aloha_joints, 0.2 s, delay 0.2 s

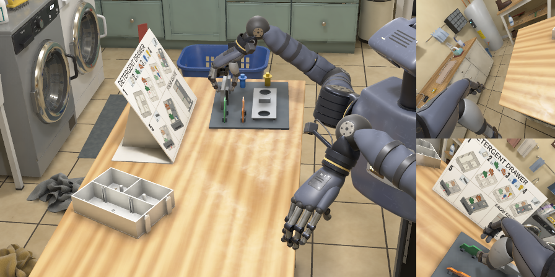R joints 110 142 -68 111 82 -90 6, 108 -663 1005, 0 1 -100, 73 -68 0, 26, tips 15 26 124, 24 68 126, 6 67 125, -10 40 66, -21 39 60. L joints 109 32 -79 118 77 -98 84, 465 65 1062, 0 0 -100, -100 0 0, 96, tips 15 12 123, 21 -106 124, 4 -106 125, -13 -107 122, -28 -104 102. Torso joints 592. Base. Camera 1242 797 1909, -50 -70 -51, -80 61 -4
[1.906, 0.558, -1.373, 2.058, 1.352, -1.718, 1.458, 1.00, 0.015, 0.012, 0.123, 0.021, -0.106, 0.124, 0.004, -0.106, 0.125, -0.013, -0.107, 0.122, -0.028, -0.104, 0.102, 1.922, 2.485, -1.190, 1.935, 1.429, -1.579, 0.099, 0.27, 0.015, 0.026, 0.124, 0.024, 0.068, 0.126, 0.006, 0.067, 0.125, -0.010, 0.040, 0.066, -0.021, 0.039, 0.060, 0.592, 0.000, 0.000, 0.000]

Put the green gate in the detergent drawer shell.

[1.905, 0.557, -1.374, 2.059, 1.350, -1.718, 1.460, 1.00, 0.015, 0.012, 0.123, 0.021, -0.106, 0.124, 0.004, -0.106, 0.125, -0.013, -0.107, 0.122, -0.028, -0.104, 0.102, 1.945, 2.507, -1.236, 1.936, 1.399, -1.553, 0.079, 0.27, 0.015, 0.027, 0.124, 0.024, 0.067, 0.125, 0.006, 0.066, 0.125, -0.010, 0.040, 0.066, -0.021, 0.039, 0.060, 0.593, 0.000, 0.000, 0.000]
